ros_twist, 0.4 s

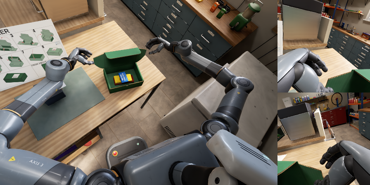R 669 -243 1007, 6 77 -64, 100 -6 2, 38, tips 17 19 123, 26 74 124, 6 74 125, -15 74 121. L 675 128 1005, 5 -77 -64, -100 -5 -2, 38, tips 17 -19 124, 26 -74 125, 6 -74 124, -15 -74 121. Base. Camera 172 162 1645, 32 -32 -89, -35 -91 20

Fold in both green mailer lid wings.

right_twist: {linear: {x: 0.025, y: 0.100, z: -0.084}, angular: {x: 0.01, y: 0.15, z: 0.12}}
right_gripper: {position: 0.030}
right_thumb: {thumb_x: 0.000, thumb_y: 0.013, thumb_z: 0.000}
right_index: {index_x: -0.001, index_y: -0.010, index_z: 0.000}
right_middle: {middle_x: 0.000, middle_y: -0.015, middle_z: -0.002}
right_ring: {ring_x: 0.001, ring_y: -0.013, ring_z: 0.000}
left_twist: {linear: {x: 0.026, y: -0.103, z: -0.085}, angular: {x: -0.01, y: 0.13, z: -0.14}}
left_gripper: {position: 0.029}
left_thumb: {thumb_x: 0.000, thumb_y: -0.016, thumb_z: 0.000}
left_index: {index_x: -0.001, index_y: 0.016, index_z: 0.000}
left_middle: {middle_x: 0.000, middle_y: 0.011, middle_z: -0.001}
left_ring: {ring_x: 0.001, ring_y: 0.010, ring_z: 0.000}
cmd_vel: {linear: {x: 0.000, y: 0.000}, angular: {z: 0.000}}
